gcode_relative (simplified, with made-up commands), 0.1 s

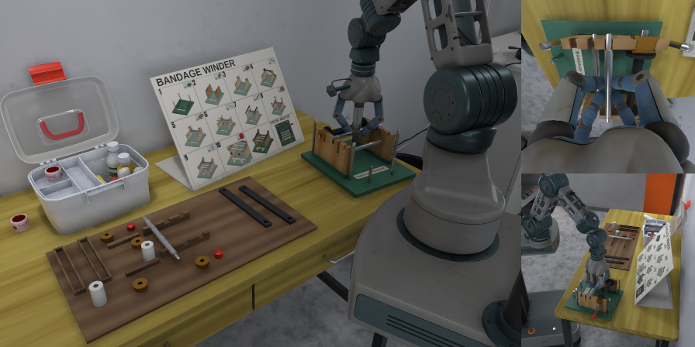R 357 -410 112, -1 -3 -100, 28 -96 3, 18, tips 0 -18 156, 19 0 156, 0 19 156, -19 0 156. Base. Camera 32 637 624, 44 -73 -52, -86 -52 0

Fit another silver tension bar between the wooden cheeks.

G91 G1 X0.2 Y-0.1 Z-1.4 A0.4 B-0.2 C0.0 S3.3
